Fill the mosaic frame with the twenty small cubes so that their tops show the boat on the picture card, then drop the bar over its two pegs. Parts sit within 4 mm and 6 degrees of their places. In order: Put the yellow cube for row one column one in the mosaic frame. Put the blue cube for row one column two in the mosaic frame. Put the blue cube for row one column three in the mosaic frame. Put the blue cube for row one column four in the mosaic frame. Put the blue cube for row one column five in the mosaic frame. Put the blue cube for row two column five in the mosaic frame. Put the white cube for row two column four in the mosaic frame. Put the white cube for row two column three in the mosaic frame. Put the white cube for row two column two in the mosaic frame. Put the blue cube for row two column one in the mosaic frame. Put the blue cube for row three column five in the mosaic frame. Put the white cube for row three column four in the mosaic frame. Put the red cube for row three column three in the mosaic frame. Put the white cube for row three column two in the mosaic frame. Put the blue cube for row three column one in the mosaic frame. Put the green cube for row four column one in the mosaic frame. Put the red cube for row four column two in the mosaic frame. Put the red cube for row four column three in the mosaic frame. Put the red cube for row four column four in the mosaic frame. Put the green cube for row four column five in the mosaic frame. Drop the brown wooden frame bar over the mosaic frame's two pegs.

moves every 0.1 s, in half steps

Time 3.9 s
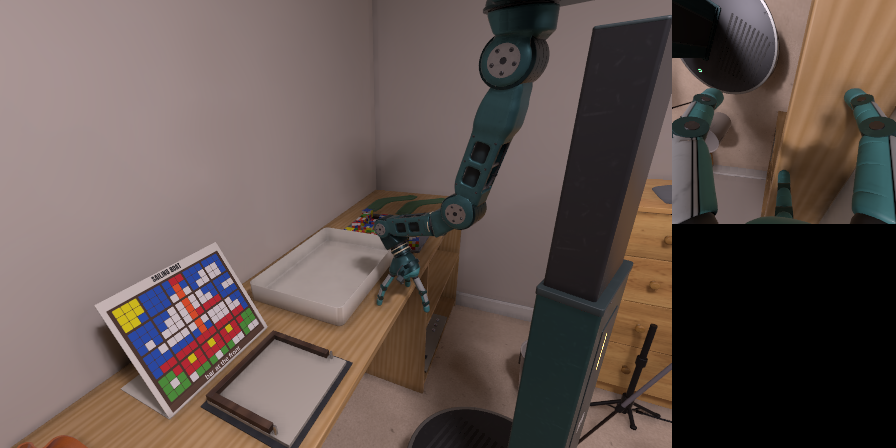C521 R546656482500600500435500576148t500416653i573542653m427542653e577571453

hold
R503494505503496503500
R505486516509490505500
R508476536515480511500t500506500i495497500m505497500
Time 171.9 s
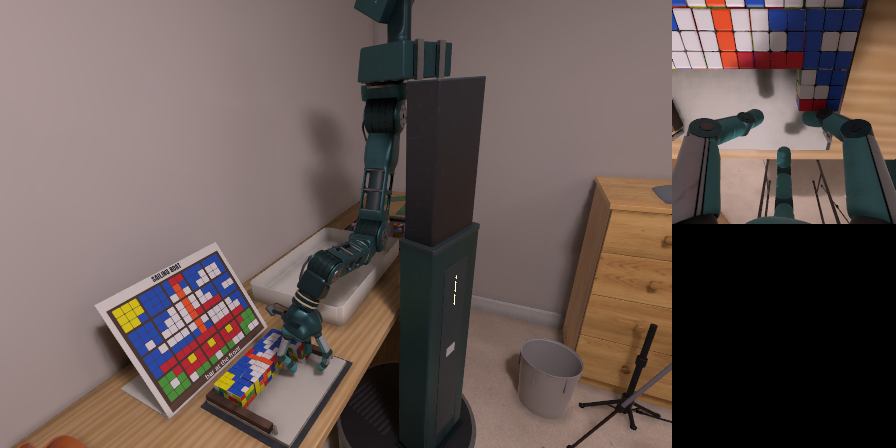C521 R473646409500600500586500551054t500464652i529517652m468518653e520595476

R497494501
R499476502i504503501
R500456508500502500500t500499501i505503501m499500500
R492448531500510500500t500499500i502501500
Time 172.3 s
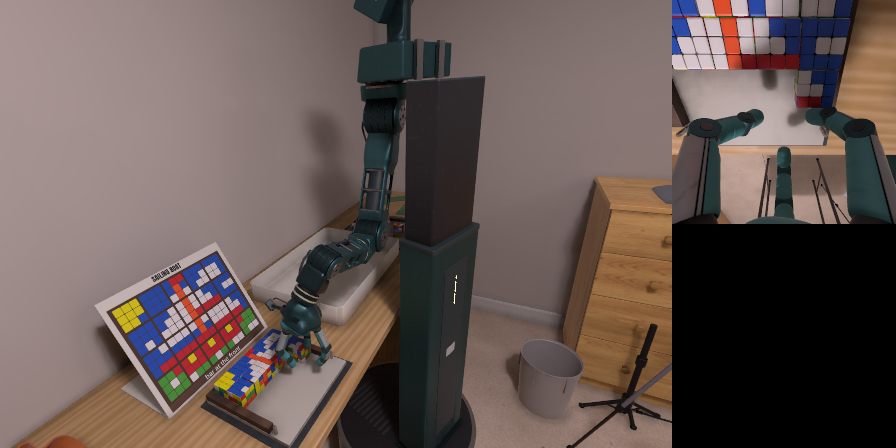C521 R473641410500600500587500550057t500464652i533519653m468518653e520595476

R483452560501518498500i499500500
R479464592501528498500
R479478613501536496500
R482490622501542496500
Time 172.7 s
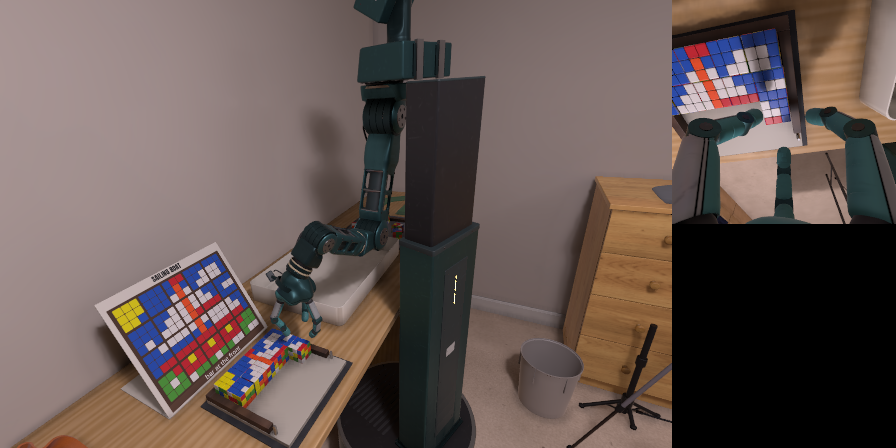C521 R469633425501600500594499535058t500463652i533519653m468519653e521598484

R486498624501544498500
R488500624503544499500
R486500624503544499500
R484500623503546499500
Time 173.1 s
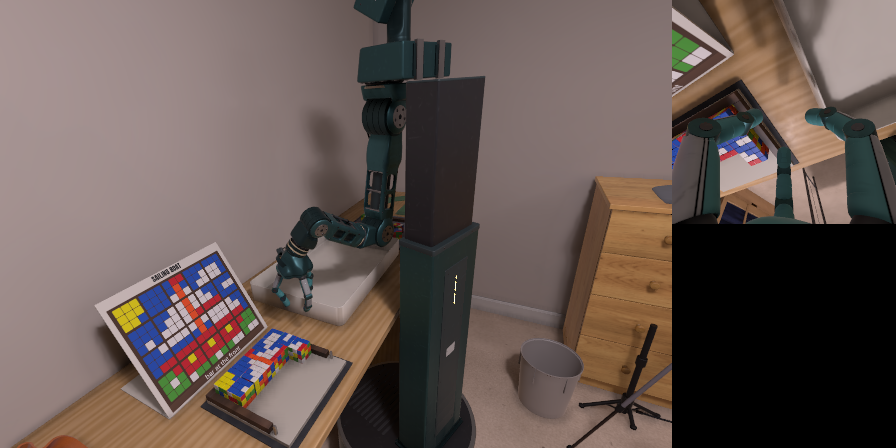C521 R466632456503600498600497499058t500463652i532519653m468519653e527601496

R482502624503546499500
R480502624502546501500
R478500623502544501500
R478500623502542501500
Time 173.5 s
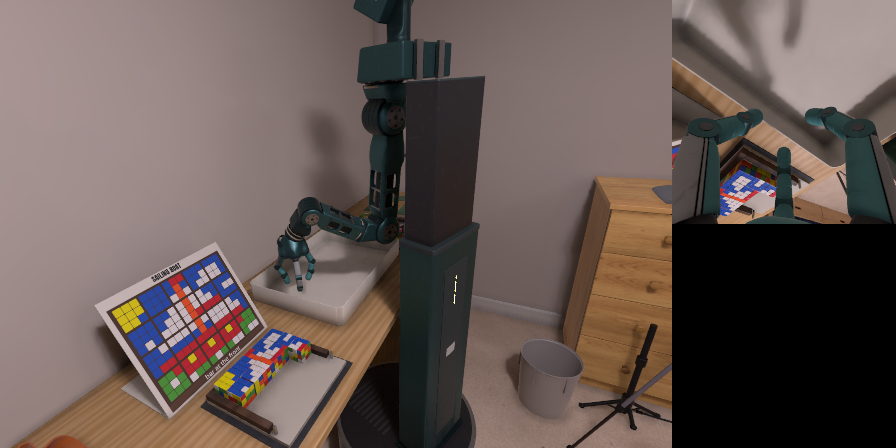C521 R462632479503600497595497469058t500463652i532519653m468519653e532601502

R480502624504540501500
R486502624503540503500
R494502624503538503500
R505500623506538502500
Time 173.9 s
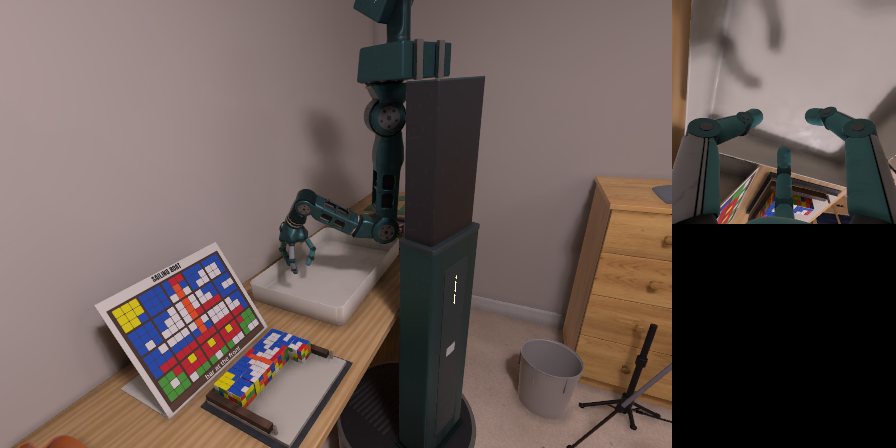C521 R459632510501600497579498439058t500463652i532519653m468519653e533601503

R515500624506538502500
R526500624506538502500
R535502620504538499500
R545502617504540499500
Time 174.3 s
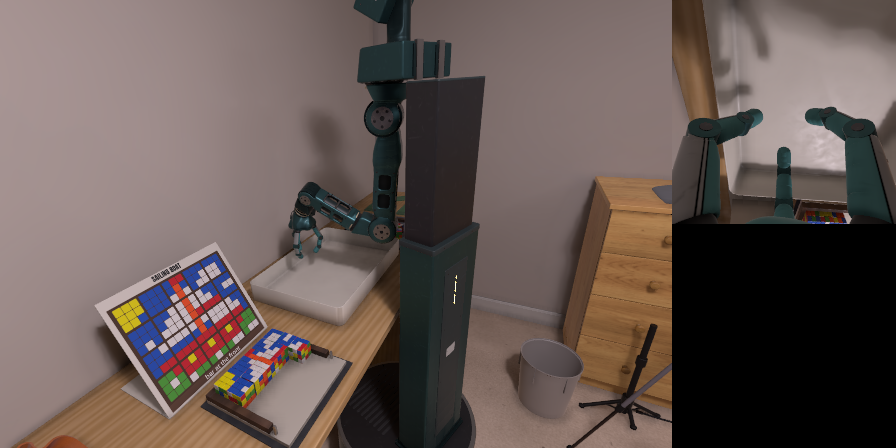C521 R465632536500600499558499419058t500463652i532519653m468519653e533601504

R552500613504540499500
R557500610504542499500
R560500609504544499500
R562500610503544499500
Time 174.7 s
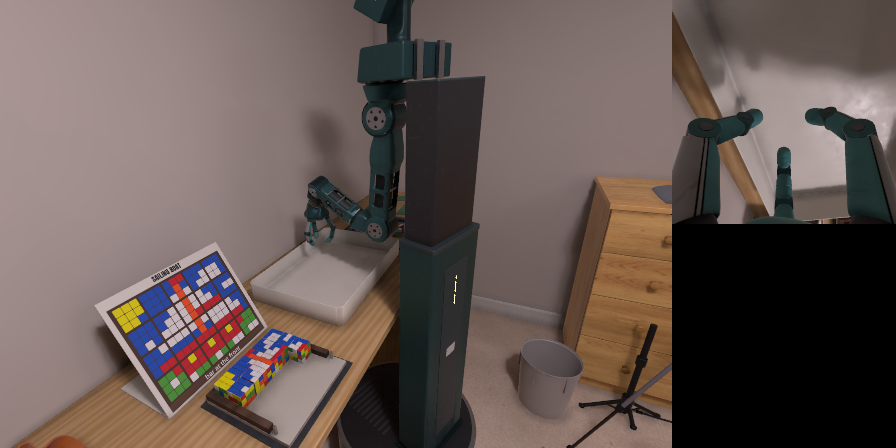C521 R478632560500600501530501405058t500463652i532519653m468519653e531601506

R562500610503544499500
R561500612503544499500
R559500613501544498500
R556500614501542498500
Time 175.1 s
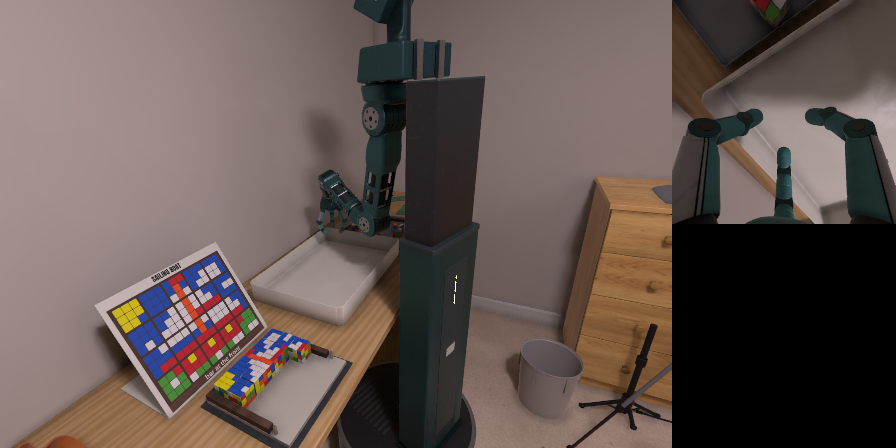C521 R491632583500600500497500400058t500463652i532519653m468519653e526600516

R556502614503540499500
R554502614503540499500
R557504612502538501500
R559510611502534501500
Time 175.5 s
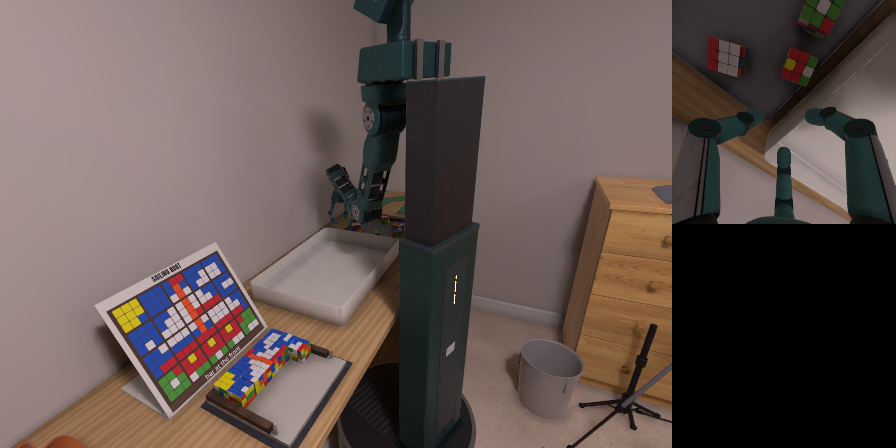C521 R504633608500600500468500405058t500463652i532519653m468519653e522595533

R559518605500532500500
R555522591500528500500
R545526569503522499500
R529530543503514499500
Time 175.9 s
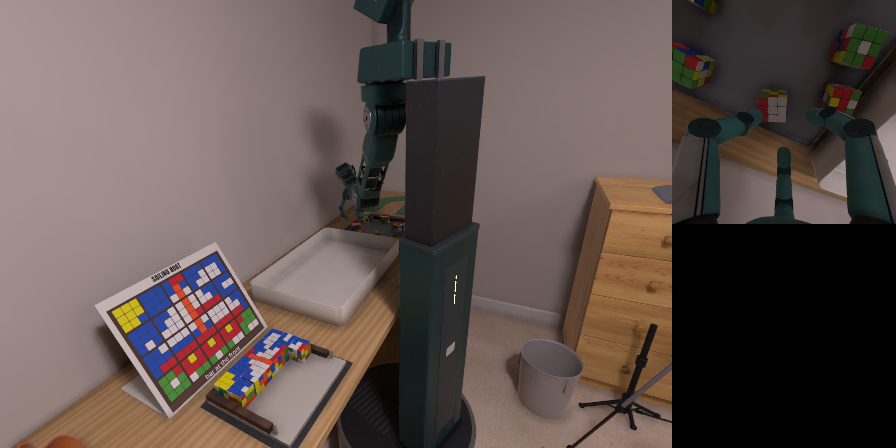C521 R516638627500600499449499414058t500463652i532519653m468519653e523587549

R512528521
R502516507502502501500
R500506500
hold
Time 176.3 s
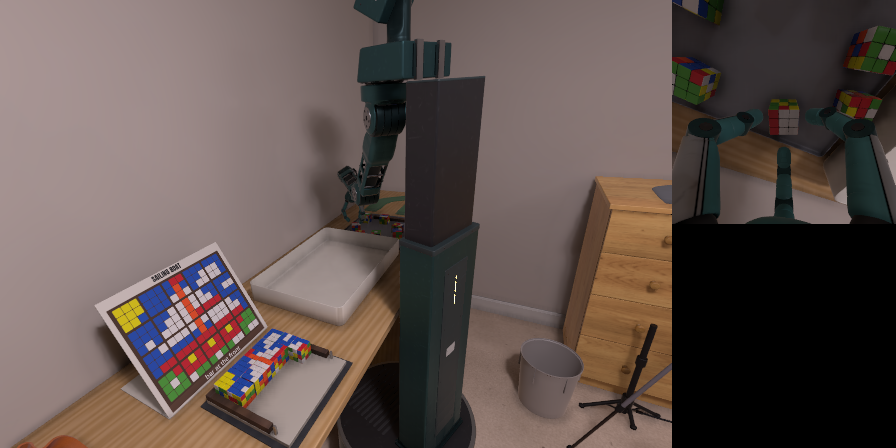C521 R518642629500600499446499416058t500463652i532519653m468519653e524586551

hold
hold
R499512502
R502524501
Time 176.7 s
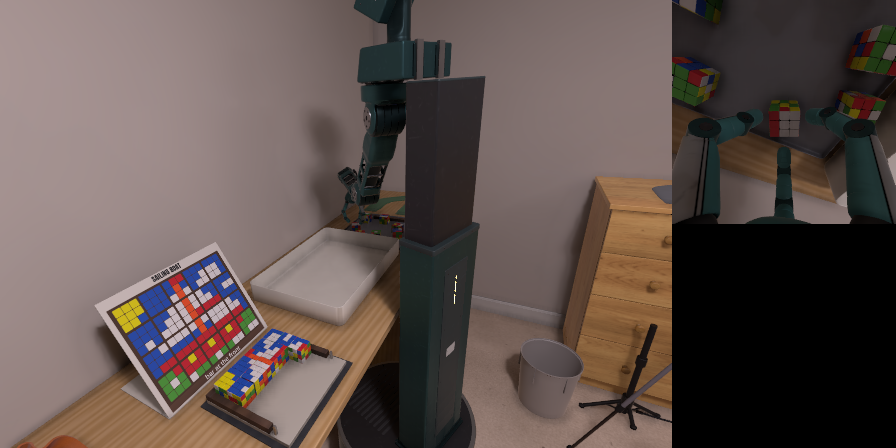C521 R518643630500600500446500416058t500463652i532519653m468519653e524586551

R502530501500502500500
R500528500t500502501i497498500m503498500
R500518500t500504501i495497500m505497500
R500508500t500505500
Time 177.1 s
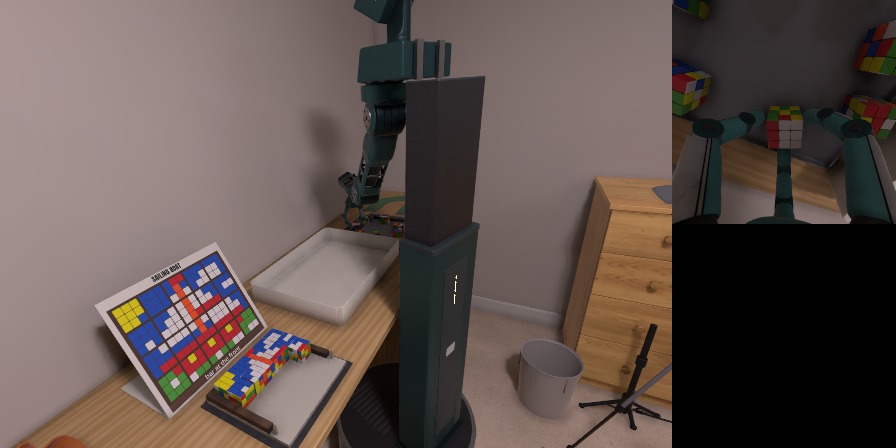C521 R518648630500600500445500416053t500465653i530517653m470517653e524586551

R500504500t500506500i495497500m505497500
Rt500504499i495497499m505497499
Rt500509497i489494496m511494496
Rt500513495i484491493m516491493
R500496500i484491493
R499476497i484491493m515491493
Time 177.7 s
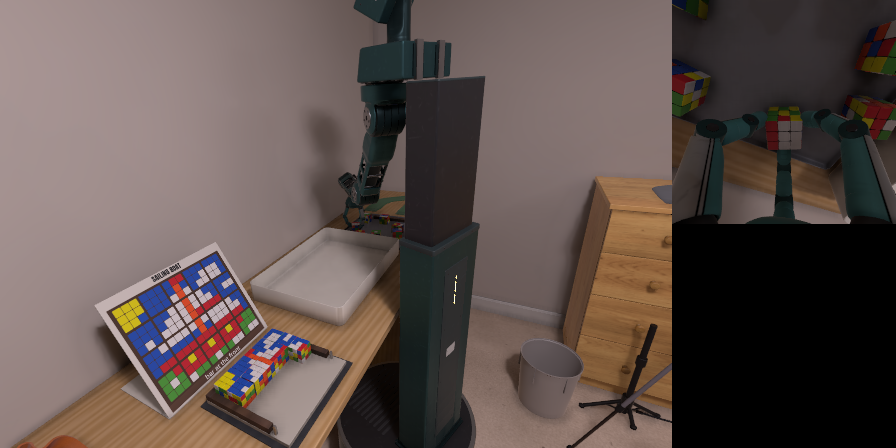C521 R518648630500600500445500416044t500469652i527515652m474515652e524586551

R499454491497498501500t500512495
R494438467490496505500
R488428438482494511500
R483426407474494515500
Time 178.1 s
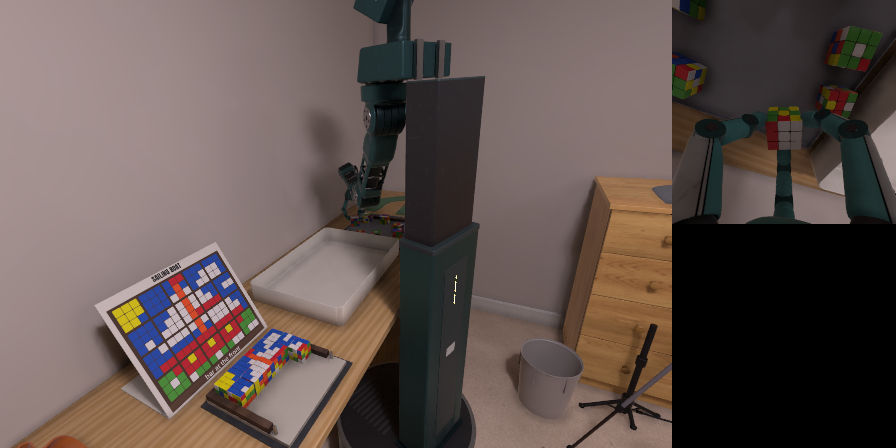C521 R516636622496600493448492415044t500469652i527515652m474515652e525588548

R479432386469492519500
R475440379471494520500
R471452378475500519500
R456472381489512522500
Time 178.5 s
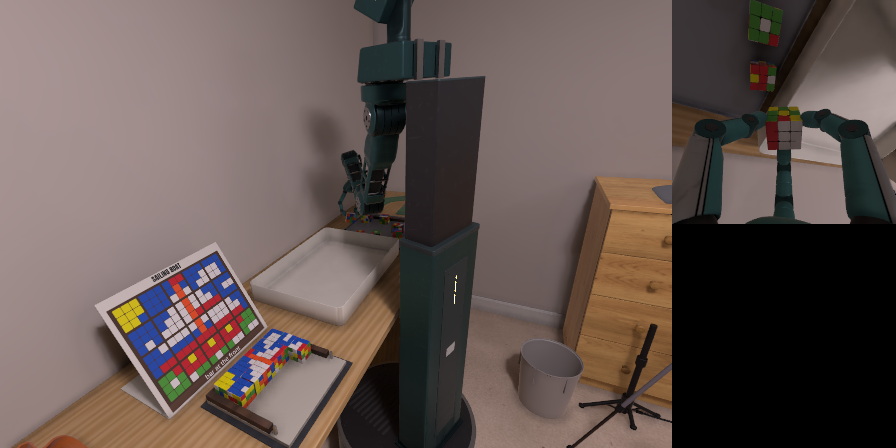C521 R511623596482595474453469417044t500469652i527515652m474515652e526593539

R438490390504526522500
R419498410516544522500
R404498432524558524500
R394496450524564531500
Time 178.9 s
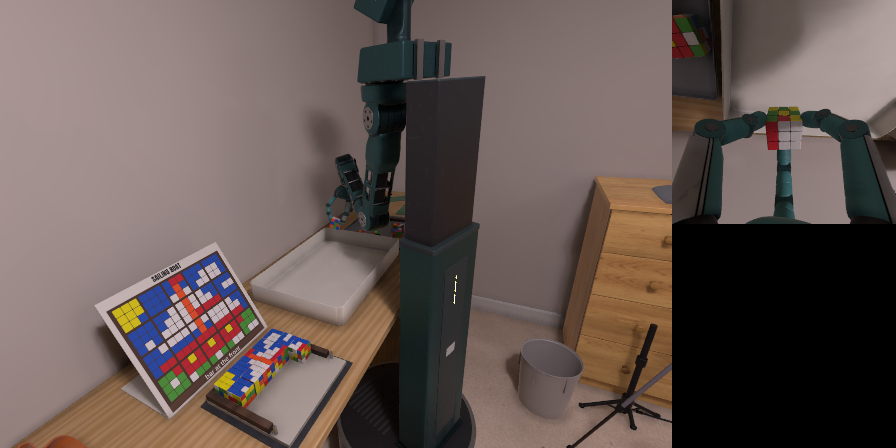C521 R493621577461592494435468430044t500469652i527515652m474515652e528600519

R392494457520564536500
R390494457510562541500
R390494451501560544500
R393494439492556544500
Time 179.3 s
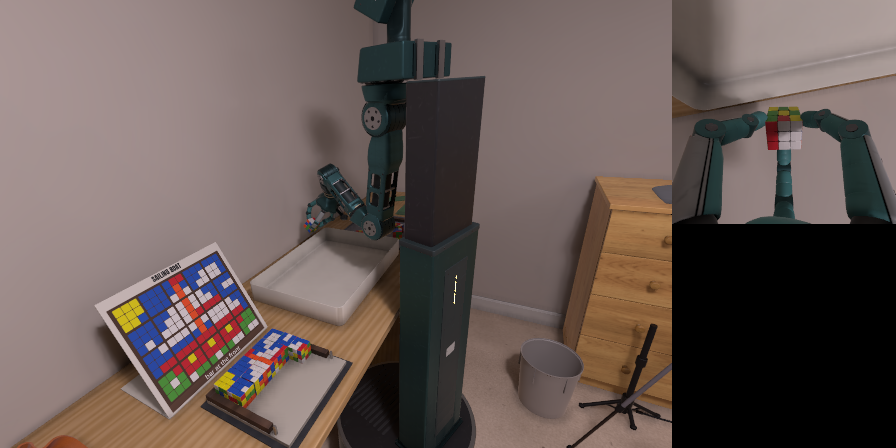C521 R469619568442577526421453462044t500469652i527515652m474515652e530601508

R394496429484550543500
R400496418479544541500
R409498408473540538500
R421498399468536534500
